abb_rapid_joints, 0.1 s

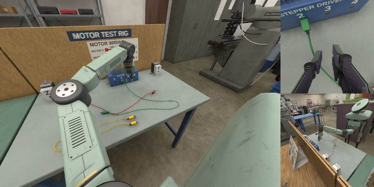R joints -2 106 82 70 88 90 -44, 782 -376 973, 26 -13 -96, -44 -90 1, 21. Torso joints 599. Base. Camera 224 -53 1341, 62 -48 -62, -61 -79 0
MoveAbsJ [-2.0,106.5,82.5,70.4,88.4,89.8,-43.6], vmax, fine, tool0;
g_MoveTo 20.9;
Set_torso [598.7];
Set_base [0.0,0.0,0.0];

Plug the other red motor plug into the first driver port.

MoveAbsJ [-3.0,104.5,79.4,74.4,86.9,89.6,-38.1], vmax, fine, tool0;
Set_torso [597.4];
Set_base [-0.1,0.1,0.0];
